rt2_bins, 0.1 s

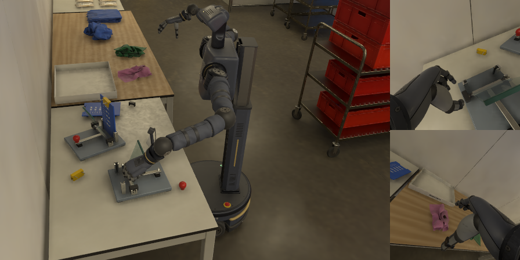R 320 -480 1123, 26 0 -97, 97 0 26, 96, tips 15 -12 123, 21 106 124, 4 106 125, -13 107 122, -28 104 102. L 431 695 944, 9 -31 -95, -95 -32 1, 30, tips 15 -16 124, 15 -77 126, 7 -44 74, -10 -40 66, -22 -39 60. Base. Camera 271 1880 1986, -6 -82 -56, -100 3 5

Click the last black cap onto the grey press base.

0 128 128 128 128 128 128 0 128 128 128 128 128 128 128 128 128 128 128 128 128 128 128 128 128 128 128 128 128 176 128 128 128 128 128 128 128 128 128 128 128 128 128 128 128 128 128 130
